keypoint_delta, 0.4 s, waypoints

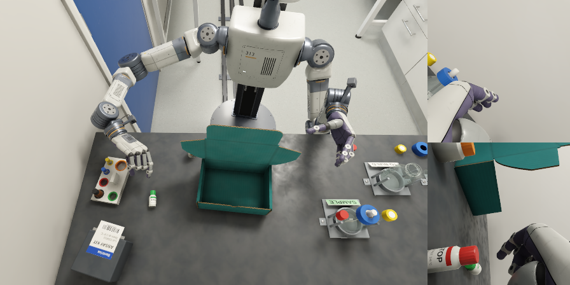R -236 752 276, 7 65 -76, 90 -37 -23, 35, tips 15 12 125, 15 81 125, 6 44 74, -10 40 66, -22 40 59. L 333 603 312, -82 -8 -57, -58 7 81, 96, tips 15 12 123, 21 -106 124, 4 -106 125, -13 -107 122, -28 -104 102. Base. Camera 1638, 1 89 46, 100 -1 0

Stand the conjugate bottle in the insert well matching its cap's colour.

R518508491499482482518514517t500499500i500501500m500500500l501500500 L500500500
